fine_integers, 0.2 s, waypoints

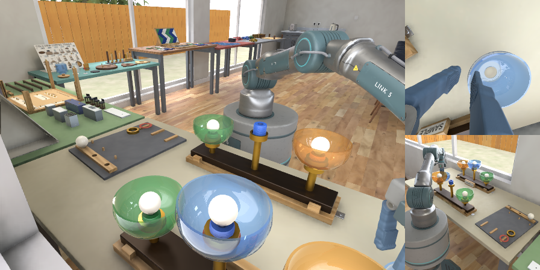R 270 719 84, 0 0 -100, 31 95 0, 25. Base. Camera 737 805 484, -43 -79 -44, -88 47 1
26995,71862,8350,4961,30980,60,2532,0,0,0

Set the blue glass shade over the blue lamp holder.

27133,71920,6174,4963,30980,76,2531,0,0,-1
